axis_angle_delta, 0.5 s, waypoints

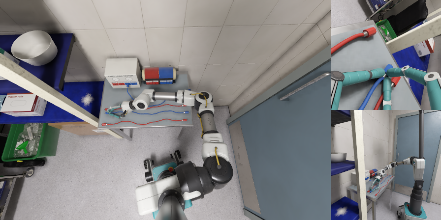R 581 258 17, 19 85 -50, 90 6 44, 6, tips 0 -9 199, 7 4 198, -8 7 199. Base. Camera 149 -22 944, 34 -10 -93, -28 -96 0

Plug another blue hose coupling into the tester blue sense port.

position: -0.2 -0.5 3.7; rotation: 0.80 0.20 0.57 0.2; gripper: 0.0; thumb: 0.0 0.0 0.1; index: -0.2 -0.1 0.2; middle: 0.0 -0.3 0.1
base: 0.0 0.0 0.0
